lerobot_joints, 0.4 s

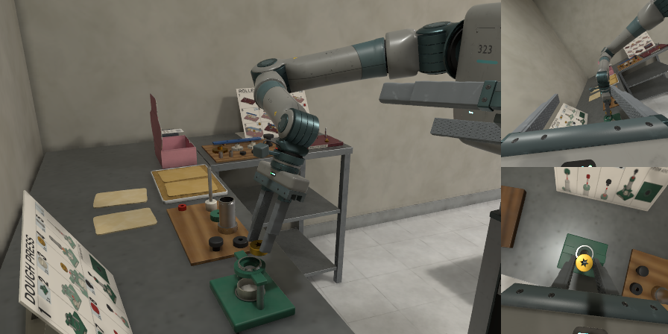R joints 77 40 -98 119 52 -75 -104, 590 -156 146, 37 5 -93, 16 -99 1, 43. L joints 24 28 11 132 -79 77 -45, 489 152 477, 28 -96 -7, -87 -22 -44, 128. Torso joints 837. Base. Camera 885 560 583, -34 -88 -33, -93 36 -1
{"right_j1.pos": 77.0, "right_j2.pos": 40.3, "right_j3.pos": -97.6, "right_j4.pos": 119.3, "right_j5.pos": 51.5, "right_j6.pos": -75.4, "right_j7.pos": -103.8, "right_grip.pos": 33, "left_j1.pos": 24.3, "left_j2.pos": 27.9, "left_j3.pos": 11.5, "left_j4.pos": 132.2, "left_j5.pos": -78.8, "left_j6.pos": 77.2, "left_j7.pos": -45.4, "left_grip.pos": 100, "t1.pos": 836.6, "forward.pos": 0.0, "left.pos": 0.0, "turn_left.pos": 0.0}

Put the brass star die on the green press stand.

{"right_j1.pos": 76.1, "right_j2.pos": 38.9, "right_j3.pos": -97.5, "right_j4.pos": 114.2, "right_j5.pos": 51.6, "right_j6.pos": -72.5, "right_j7.pos": -106.5, "right_grip.pos": 26, "left_j1.pos": 24.3, "left_j2.pos": 27.9, "left_j3.pos": 11.5, "left_j4.pos": 132.3, "left_j5.pos": -78.8, "left_j6.pos": 77.2, "left_j7.pos": -45.4, "left_grip.pos": 100, "t1.pos": 836.6, "forward.pos": 0.0, "left.pos": 0.0, "turn_left.pos": 0.0}
